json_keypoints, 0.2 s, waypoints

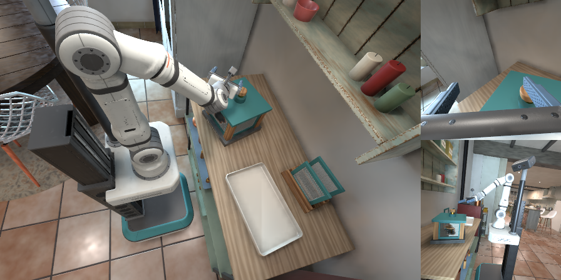R 431 202 342, 53 80 -29, 79 -59 -17, 110. Base. Camera 124 -370 880, 24 46 -86, 96 -27 13
{"arm": {"points": [366.9, 106.5, 376.5, 379.1, 240.3, 352.9, 481.9, 163.9, 330.8]}, "base": [0.0, 0.0, 0.000]}

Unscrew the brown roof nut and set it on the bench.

{"arm": {"points": [370.0, 107.4, 378.1, 381.9, 240.9, 352.4, 484.6, 164.2, 330.4]}}
